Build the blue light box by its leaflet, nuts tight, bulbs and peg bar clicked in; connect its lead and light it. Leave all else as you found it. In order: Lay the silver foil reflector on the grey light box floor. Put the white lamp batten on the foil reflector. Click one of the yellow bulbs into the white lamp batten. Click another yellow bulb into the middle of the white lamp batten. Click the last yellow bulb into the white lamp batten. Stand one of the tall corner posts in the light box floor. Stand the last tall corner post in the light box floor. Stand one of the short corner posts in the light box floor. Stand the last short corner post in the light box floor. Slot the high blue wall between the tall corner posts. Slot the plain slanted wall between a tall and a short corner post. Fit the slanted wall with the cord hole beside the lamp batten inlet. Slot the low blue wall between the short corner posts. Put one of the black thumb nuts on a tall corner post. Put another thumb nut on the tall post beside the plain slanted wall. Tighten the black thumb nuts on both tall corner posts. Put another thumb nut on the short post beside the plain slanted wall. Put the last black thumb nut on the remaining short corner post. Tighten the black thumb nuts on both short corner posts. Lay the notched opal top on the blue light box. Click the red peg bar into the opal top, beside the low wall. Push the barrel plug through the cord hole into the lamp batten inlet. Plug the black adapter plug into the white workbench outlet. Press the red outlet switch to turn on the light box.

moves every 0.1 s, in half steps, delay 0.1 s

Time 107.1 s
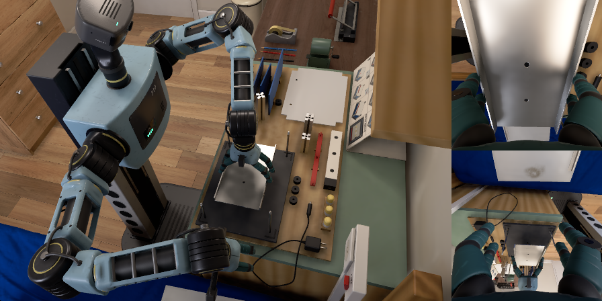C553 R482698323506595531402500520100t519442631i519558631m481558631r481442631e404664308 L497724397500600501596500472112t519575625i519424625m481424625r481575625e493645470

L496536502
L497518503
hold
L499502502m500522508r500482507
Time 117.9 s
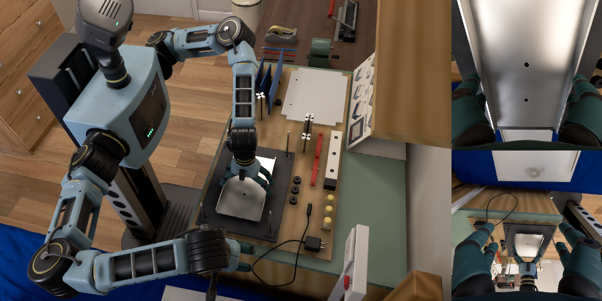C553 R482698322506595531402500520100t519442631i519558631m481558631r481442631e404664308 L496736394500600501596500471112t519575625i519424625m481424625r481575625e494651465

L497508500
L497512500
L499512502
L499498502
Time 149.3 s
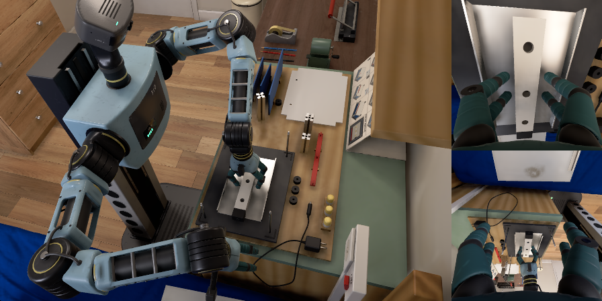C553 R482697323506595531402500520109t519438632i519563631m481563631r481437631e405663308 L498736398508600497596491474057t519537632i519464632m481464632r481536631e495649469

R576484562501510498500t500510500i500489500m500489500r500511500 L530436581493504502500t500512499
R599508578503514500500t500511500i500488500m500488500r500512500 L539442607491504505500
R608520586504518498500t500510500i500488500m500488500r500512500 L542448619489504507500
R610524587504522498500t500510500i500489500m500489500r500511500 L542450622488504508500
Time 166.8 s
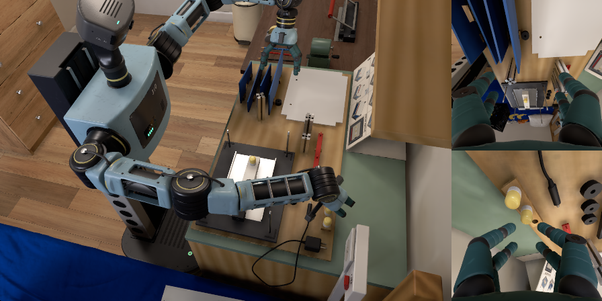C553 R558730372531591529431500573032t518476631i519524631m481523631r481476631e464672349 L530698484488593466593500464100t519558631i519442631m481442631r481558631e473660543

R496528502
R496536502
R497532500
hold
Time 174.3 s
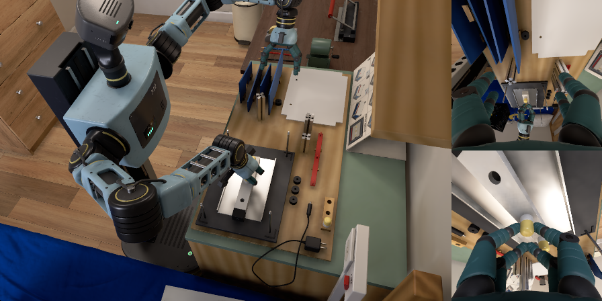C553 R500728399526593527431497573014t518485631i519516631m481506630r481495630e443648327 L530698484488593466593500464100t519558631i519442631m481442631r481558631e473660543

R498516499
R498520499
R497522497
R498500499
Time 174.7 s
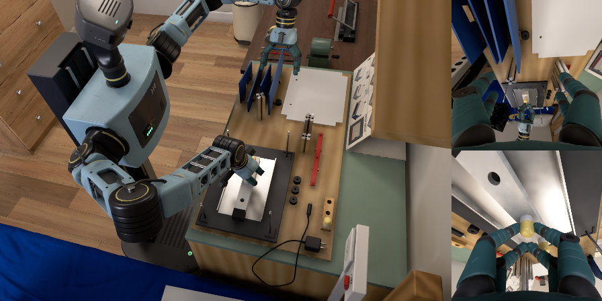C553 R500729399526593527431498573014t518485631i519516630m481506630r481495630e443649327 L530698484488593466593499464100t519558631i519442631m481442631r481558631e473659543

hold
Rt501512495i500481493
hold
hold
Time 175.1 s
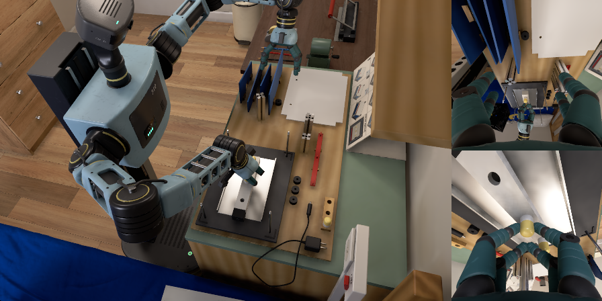C553 R500729399525593527431497573014t518485630i519516631m481506630r481495630e443649327 L530698484488593466593500464100t519558631i519442631m481442631r481558631e473660543

hold
Rt500511496i500482493m500486493r500515492
Rt500505498i500491497m500493497r500507497
Rt500499500i500501500m500501500r500499500
Rt500498500i500502500m500502500r500498500
Rt500496500i500504500m500504500r500496500
Rt500490500i500510500m500514500r500484500
Rm500514500r500484500
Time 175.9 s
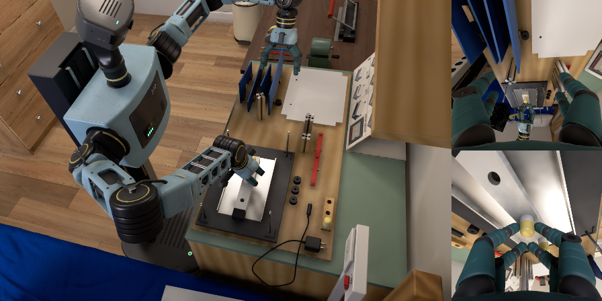C553 R500729399525593527431497573026t518479631i519521631m481512631r481489631e443649327 L530698484488593466593500464100t519558631i519442631m481442631r481558631e473660543

Rt500496500i500503500m500511500r500487500
Rm500506500
hold
Rt500501500
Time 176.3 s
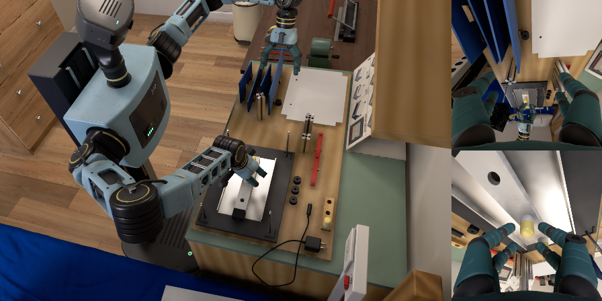C553 R500729399525593527431497573033t518475631i519525631m481523631r481476631e443649327 L530698484488593466593500464100t519558631i519442631m481442631r481558631e473660543

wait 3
R498470499
R504442495
R529430477501504498500
R558438457501506498500
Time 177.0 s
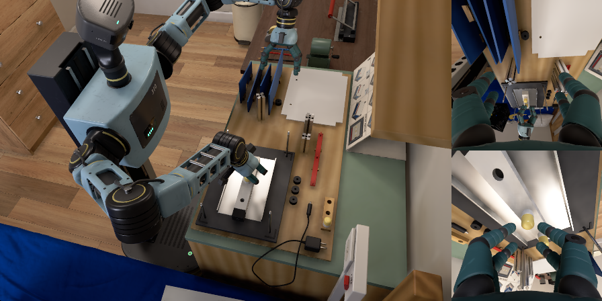C553 R501724398526593527432498573032t518476631i519525631m481524631r481476631e442648327 L530698484488593466593500464100t519558631i519442631m481442631r481558631e473660543

R586462439501510498500
R602482428501512498500
R608494425501514496500
R609498424499516494500
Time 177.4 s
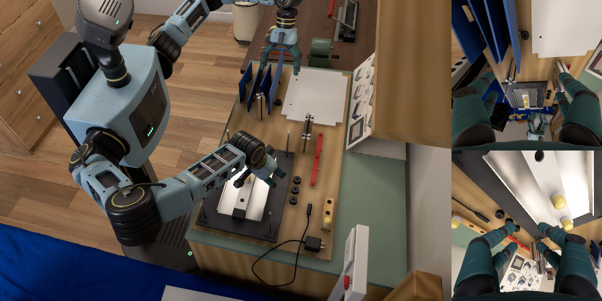C553 R515718389527592527436497576032t518476631i519525631m481524631r481476631e442649326 L530698484488593466593500464100t519558631i519442631m481442631r481558631e473660543

R612498423499518494500e535520523
R612500423499518494500
R613500422499518494500
R612502423499516494500
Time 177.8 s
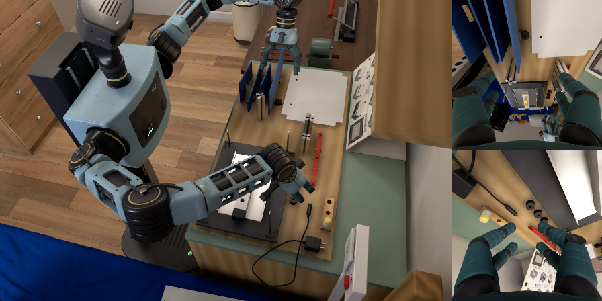C553 R534717376531592524443498582032t518476631i519525631m481524631r481476631e447653329 L530698484488593466593499464100t519558631i519442631m481442631r481558631e473660543

R609508424499516494500
R601516430499514494500
R573540449498512493500
R544558469
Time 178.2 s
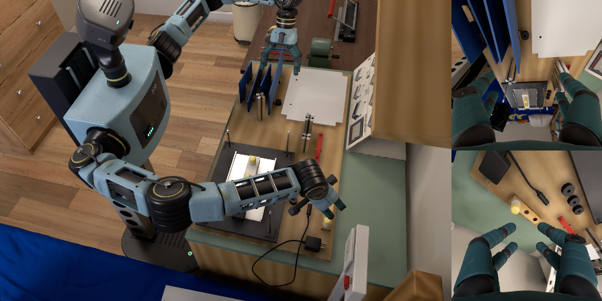C553 R553720363535591522450498587032t518476631i519525631m481524631r481476631e458662339 L530698484488593466593500464100t519558631i519442631m481442631r481558631e473660543

R519562487498506496500
R505552494
R500534497
hold
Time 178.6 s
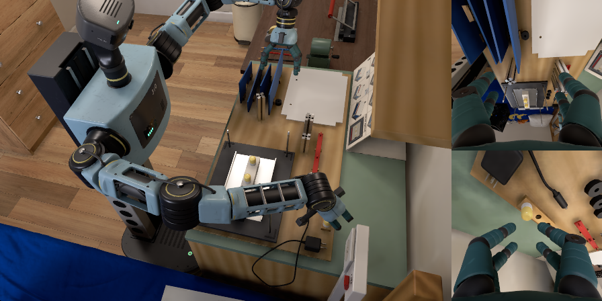C553 R556729361536591521452499588032t518476631i519525631m481524631r481476631e460668341 L530698484488593466593500464100t519558631i519442631m481442631r481558631e473660543

hold
R497502500
hold
hold
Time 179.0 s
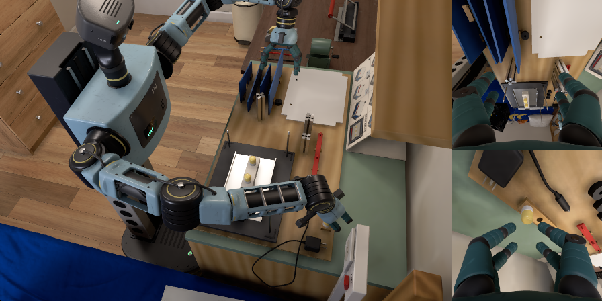C553 R556730361537591520452500588032t518476631i519525631m481524631r481476631e460668341 L530698484488593466593500464100t519558631i519442631m481442631r481558631e473660543

hold
R496514502
R496528502
R496536502498500499500
R497530500
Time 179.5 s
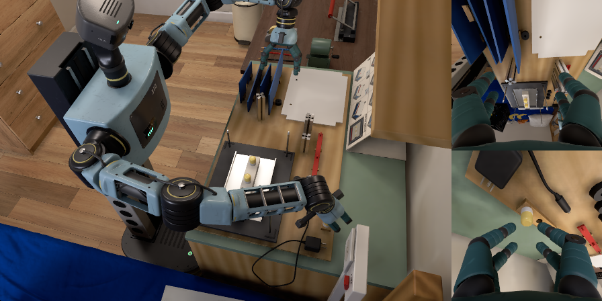C553 R556732362537591520452500588032t518476631i519525631m481524631r481476631e460669341 L530698484488593466593500464100t519558631i519442631m481442631r481558631e473660543

R497518500
hold
hold
hold
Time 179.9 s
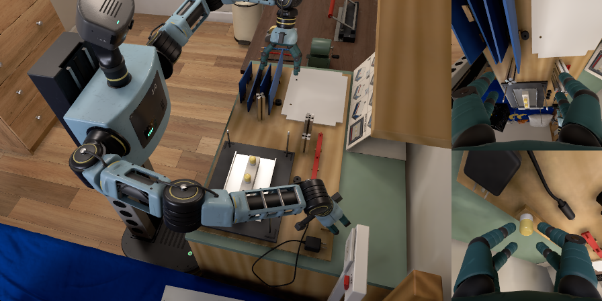C553 R556736362537591520452500588032t518476631i519525631m481524631r481476631e461671342 L530698484488593466593500464100t519558631i519442631m481442631r481558631e473660543

Rt500504500i500494500m500496500r500505500
hold
Rt500504500i500495500m500496500
Rt500504500i500494500m500496500r500505500
Rt500504500i500495500m500496500
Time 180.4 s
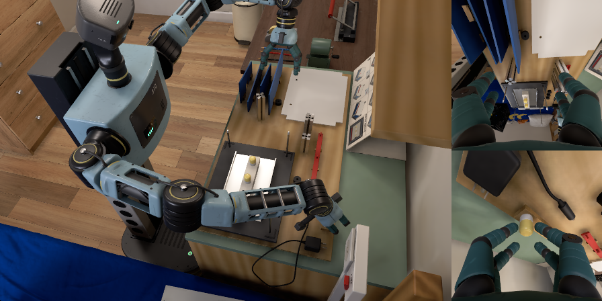C553 R556736362537591520452500588023t518480631i519519631m481520631r481480631e461671342 L530698484488593466593500464100t519558631i519442631m481442631r481558631e473660543

Rt500504500i500494500m500496500r500504500
Rt500499500i500499499m500496500r500504500
Ri500500499m500496500r500504500
Rm500496500r500504500
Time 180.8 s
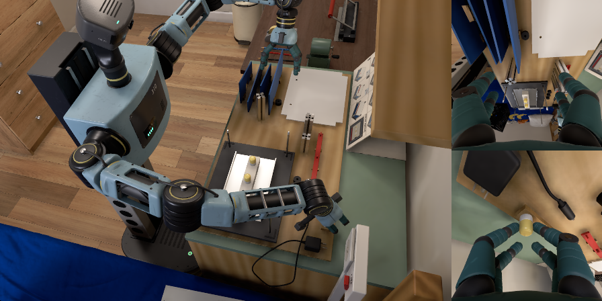C553 R556736362537591520452500588019t518481631i519516631m481515631r481486631e461671342 L530698484488593466593500464100t519558631i519442631m481442631r481558631e473660543

Rm500496500r500504500
Rm500496500r500504500
Rm500496500r500504500
Rm500496500r500505500
Rm500496500
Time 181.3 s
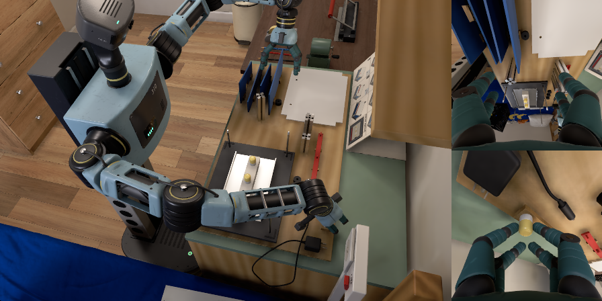C553 R556736362537591520452500588019t518481631i519516631m481509631r481491631e461671342 L530698484488593466593500464100t519558631i519442631m481442631r481558631e473660543

Rm500496500r500504500
Ri500499500m500499500r500501500
Rt500505499i500492498m500493497r500508497
Rt500510497i500485495m500486493r500514493
Rt500512496i500483493m500483491r500517490
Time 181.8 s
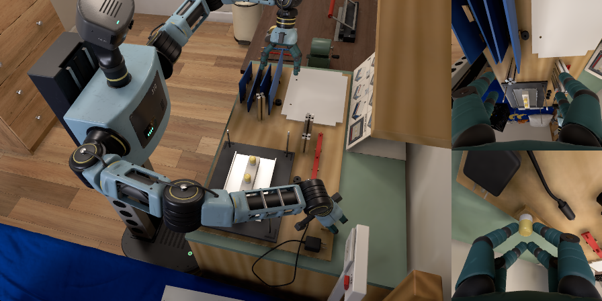C553 R556736362537591520452500588017t518482631i519515631m481507631r481494631e461671342 L530698484488593466593500464100t519558631i519442631m481442631r481558631e473660543

hold
Rt500511496i500483493r500517491
hold
hold
R496470499
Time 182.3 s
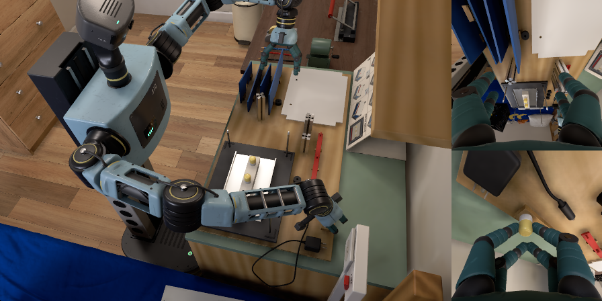C553 R556736362537591520452500588015t518483630i519514631m481506630r481495630e461671342 L530698484488593466593500464100t519558631i519442631m481442631r481558631e473660543

R496438499
R489402501
R478386505
R448398517
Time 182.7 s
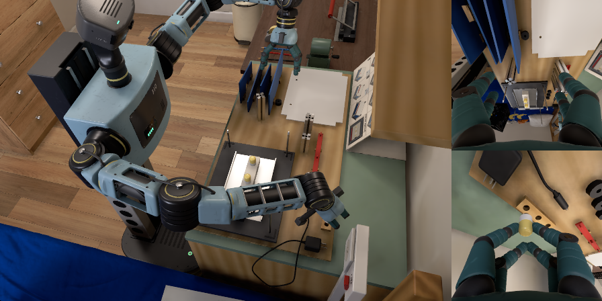C553 R555726362537591520452501588014t518483630i519514631m481506630r481495631e460667340 L530698484488593466593500464100t519558631i519442631m481442631r481558631e473660543

R416424527e439430445
R388456536e428436436
R373480541e424450438
R368494545e423460445
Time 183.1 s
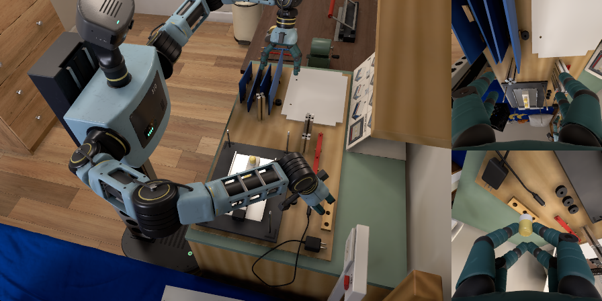C553 R540714367538590519453502588014t518483630i519514631m481506630r481495631e448653330 L530698484487593466593500464100t519558631i519442631m481442631r481558631e473659543

R367500546e427468453
R365502545e429470460
R365502545
R368500545
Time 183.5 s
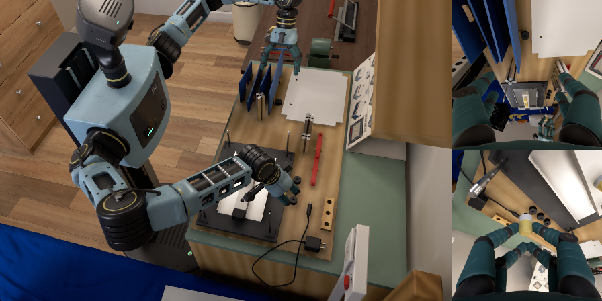C553 R521713374539590519453502588014t518483630i519514631m481506630r481495631e438648324 L530698484487593466593500464100t519558631i519442631m481442631r481558631e473660543

R374504544
R394516535
R419530527
R450540516
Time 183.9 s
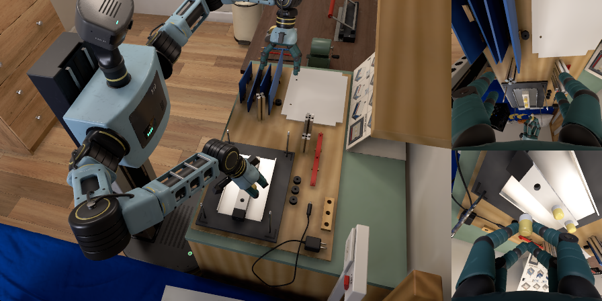C553 R502715381538590519453501588014t518483630i519514631m481506630r481495631e428646319 L530698484488593466593500464100t519558631i519442631m481442631r481558631e473660543

R475540508
R490528502502500501500
R496516502
hold
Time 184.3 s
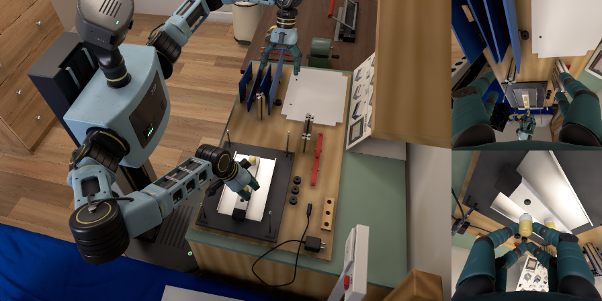C553 R498721382538591520452500588014t518483630i519514631m481506630r481495631e427647318 L530698484488593466593500464100t519558631i519442631m481442631r481558631e473660543

hold
hold
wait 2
R488508496
R479516494498500499500e492520488
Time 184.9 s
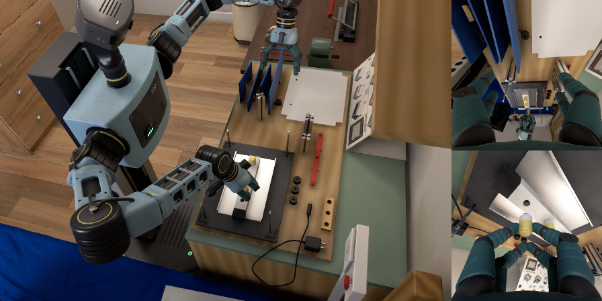C553 R498721382537591520453500588014t518483630i519514631m481506630r481495631e427648318 L530698484488593466593500464100t519558631i519442631m481442631r481558631e473660543

R478522492e493524487
R484520495
R493514496
R496508499
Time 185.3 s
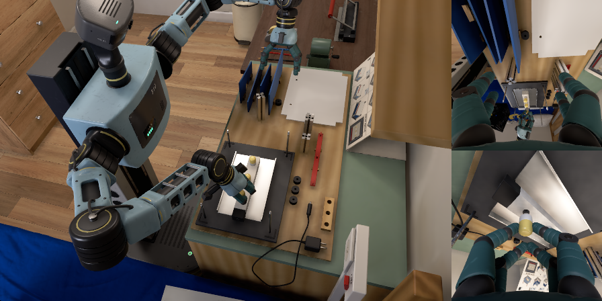C553 R495724381538590519453501588014t518483630i519514631m481506630r481495631e426651316 L530698484488593466593500464100t519558631i519442631m481442631r481558631e473659543

hold
hold
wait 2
R497504500
R497508500
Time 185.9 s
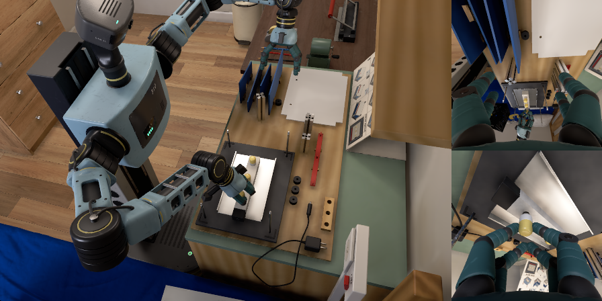C553 R495725381538590519453501588014t518483630i519514631m481506630r481495631e426651316 L530698484488593466593500464100t519558631i519442631m481442631r481558631e473659543

R497512500
R498512499e506512499
R498508499e506512499
R498504499e503508500
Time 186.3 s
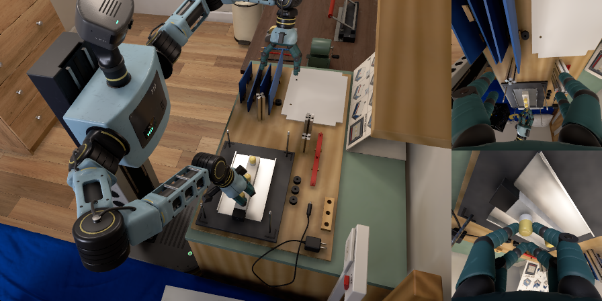C553 R495727381538591519452501588014t518483630i519514631m481506630r481495631e427653316 L530698484488593466593500464100t519558631i519442631m481442631r481558631e473660543

Re501506498
hold
hold
hold
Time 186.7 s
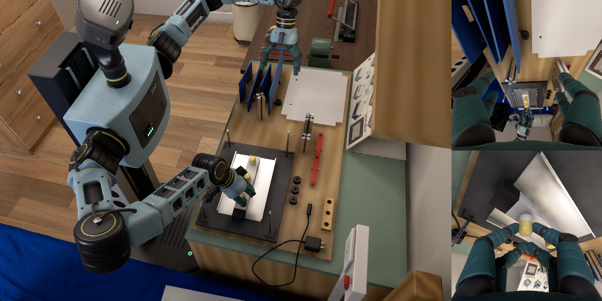C553 R495728381538591519453501588014t518483630i519514631m481506630r481495631e427653315 L530698484488593466593500464100t519558631i519442631m481442631r481558631e473660543

R497502500
R497504500
R497508500
R498510499
R498514499
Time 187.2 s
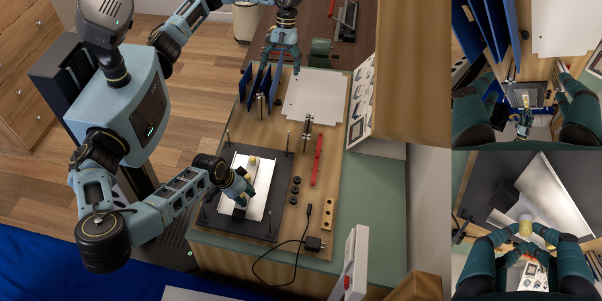C553 R495728382538590519453501588014t518483630i519514631m481506630r481495631e427654315 L530698484488593466593500464100t519558631i519442631m481442631r481558631e473660543

R498516499
R498520499
R498522499
R498520499
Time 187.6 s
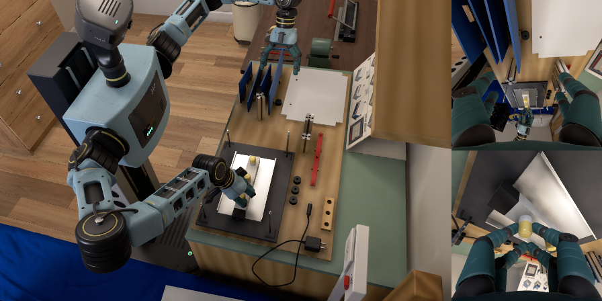C553 R495729382538590519452501588014t518483630i519514630m481506630r481495631e428654315 L530698484488593466593499464100t519558631i519442631m481442631r481558631e473659543

R498500499
R498498499500500500500
hold
hold
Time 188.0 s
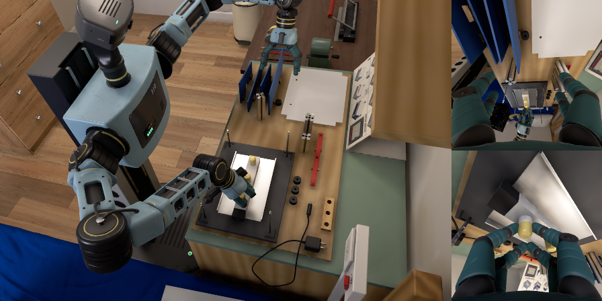C553 R495729382537591519452501588015t518483630i519513630m481506630r481495631e428654315 L530698484488593466593500464100t519558631i519442631m481442631r481558631e473660543

hold
R498502499
Rt500510497i500486494m500486493r500514493
R497502497t500504499i500494498m500494497r500506497
R497500497t500499500i500501500m500501500r500499500
Rt500497500i500503500m500503500r500497500
Rt500495500i500504500m500504500r500496500
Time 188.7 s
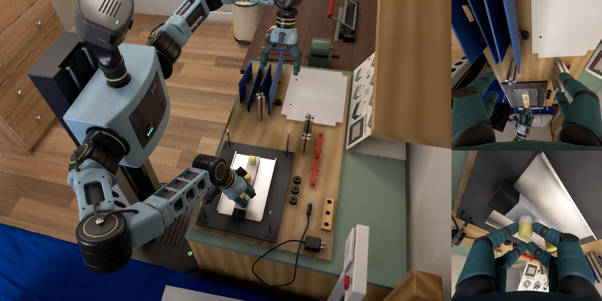C553 R495729381538591519452501588018t518481631i519515631m481508631r481494631e428654315 L530698484488593466593500464100t519558631i519442631m481442631r481558631e473660543

Rt500490500i500509500m500515500r500483500
Rt500494500i500509500
Rt501500500i500505500m500511500
hold
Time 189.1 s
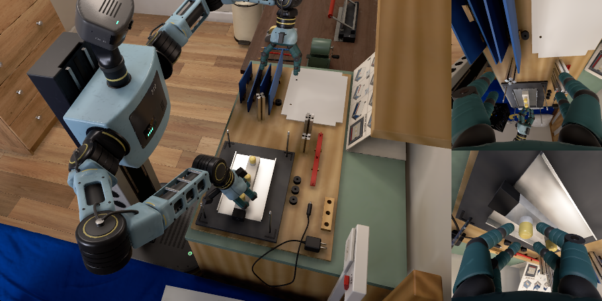C553 R495729381538591519452501588034t518473631i519524631m481520631r481480631e427654315 L530698484488593466593500464100t519558631i519442631m481442631r481558631e473660543

hold
R497496500 L498496499
R497486500m500501500r500499500e503484503 L497484500e501484498
R497468500e503466503 L497466500e501468498
R498448499e502452501 L497448500e501452498
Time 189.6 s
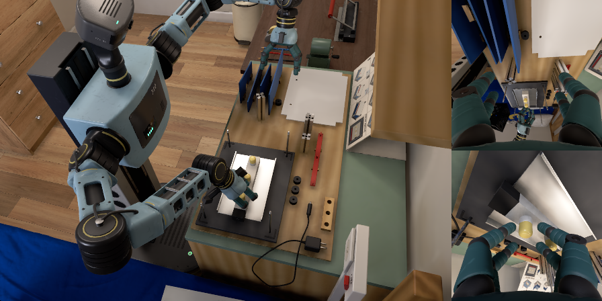C553 R495728381538591519452501588032t519476631i519524631m481524631r481476631e427654315 L530697484488593466593500464100t519558631i519442631m481442631r481558631e473659543

R498438499e500444500 L496438499e503444497
R498436499e500444500 L497436497e503442497
R498442499e503444503 L498442499e503442497
R497458500e506452502 L498458499e501450498
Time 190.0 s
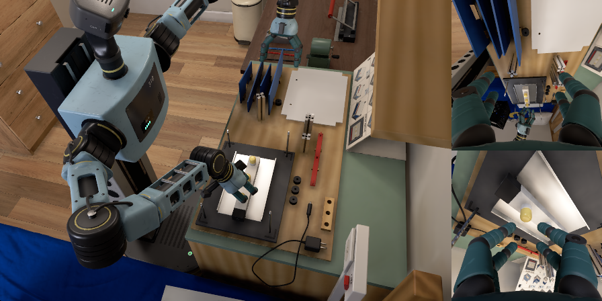C553 R495719381538591519452501588032t519476631i519524631m481524631r481476631e427645315 L530688484488593466593500464100t519558631i519442631m481442631r481558631e473651543

hold
hold
hold
R498498499
